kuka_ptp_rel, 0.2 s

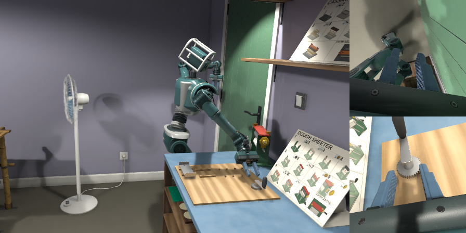R joints 70 115 -114 99 16 -57 -56, 138 -784 61, -1 -86 -51, -100 0 1, 38. L joints -1 116 22 116 -57 96 92, 329 358 319, 0 0 -100, 86 -52 -1, 27. Torso joints 367. Base. Camera -511 -1954 630, 20 95 -23, 98 -20 4

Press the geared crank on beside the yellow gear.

R: PTP_REL {A1 2.20, A2 -2.73, A3 -3.84, A4 -6.46, A5 -0.67, A6 4.30, A7 0.98}
L: PTP_REL {A1 0.00, A2 -0.04, A3 -0.03, A4 0.04, A5 -0.05, A6 -0.03, A7 0.01}
